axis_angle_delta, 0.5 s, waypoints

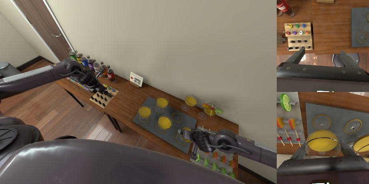R 348 -252 143, 38 -3 -93, 7 100 0, 94. L 473 342 243, 27 -13 -96, -43 -90 0, 110. Base. Camera 126 17 818, 56 13 -81, 23 -97 0

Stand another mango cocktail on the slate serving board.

right position: 0.0 0.0 -0.7; gripper: 8.8
left position: 0.0 0.0 0.0
base: 0.0 0.0 0.0
